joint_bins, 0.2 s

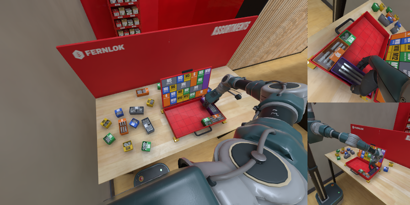R joints 63 73 -101 51 128 -66 -127, 386 -590 51, 2 -31 -95, 0 95 -31, 54, tips 16 11 124, 24 80 125, 7 80 126, -10 43 56, -22 42 51. Torso joints 851. Base. Head -20 55. Camera 120 -31 712, 54 -19 -82, -34 -94 0

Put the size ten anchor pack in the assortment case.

126 127 129 122 130 127 123 196 128 123 128 128 137 128 128 136 128 128 127 131 128 127 131 128 128 128 128 128 128
